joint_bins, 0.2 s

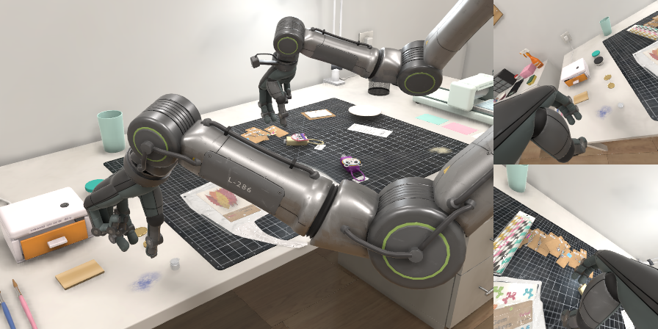R joints 18 30 92 6 -99 57, 592 -509 116, -17 13 -98, 52 -83 -20, 64, tips 18 15 148, 28 96 149, 7 97 149, -11 48 78, -26 47 71. L joints 34 3 80 15 -79 -14, 742 151 150, -5 2 -100, -91 42 5, 34, tips 18 -30 148, 28 -82 149, 7 -81 149, -12 -48 79, -25 -47 71. Torso joints 852. Camera 456 776 611, 15 -88 -44, -99 -16 -2

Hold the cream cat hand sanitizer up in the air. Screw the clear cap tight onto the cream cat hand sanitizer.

121 134 131 119 127 152 143 128 128 128 128 128 128 128 128 128 128 128 128 128 128 128 132 119 112 135 136 103 75 128 128 128 128 128 128 128 128 128 128 128 128 128 128 128 128
